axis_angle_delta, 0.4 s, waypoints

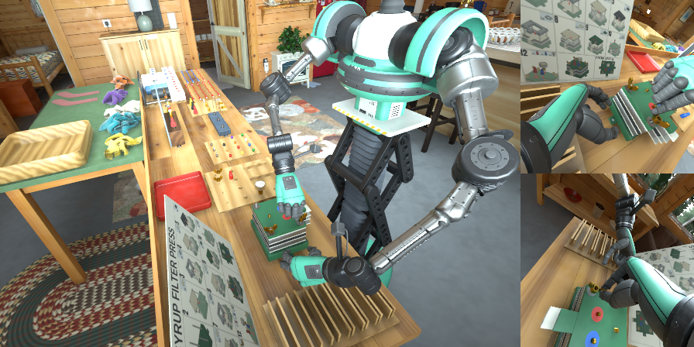R 407 158 130, -2 2 -100, 26 97 1, 0, tips 16 37 125, 17 50 125, 7 45 63, -10 43 56, -22 41 51. L 449 246 87, -35 -76 -56, -94 30 17, 45, tips 15 -17 124, 24 -77 125, 7 -77 125, -10 -40 66, -21 -40 59. Base. Camera 735 661 719, -33 -74 -58, -90 44 -5

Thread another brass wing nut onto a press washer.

right position: -0.1 0.0 -0.6; thumb: 0.4 1.9 -0.7; index: 0.1 -0.9 -0.3; middle: 0.0 0.0 0.0; ring: 0.0 0.0 0.0; little: 0.1 -0.1 0.0
left gripper: 4.5; thumb: 0.0 0.0 0.0; middle: 0.0 0.0 0.0; ring: 0.0 0.0 0.0; little: 0.0 0.0 -0.1
base: 0.0 0.0 0.0
